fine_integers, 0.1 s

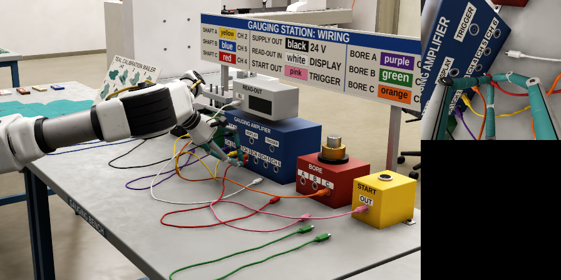R 786 -51 902, 73 10 -67, -67 -10 -74, 7, tips 0 -6 197, 10 5 198, -11 5 198. Base. Camera 62 -1521 1447, 38 88 -28, 92 -40 -1
78560,-5127,90223,-18319,15875,-7032,673,0,-644,19671,978,451,19849,-1089,525,19833,0,0,0

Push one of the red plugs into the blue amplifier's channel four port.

78668,-5118,90180,-18267,15950,-7098,1097,0,-144,19571,-1822,-149,18650,1601,-222,18731,-12,10,1
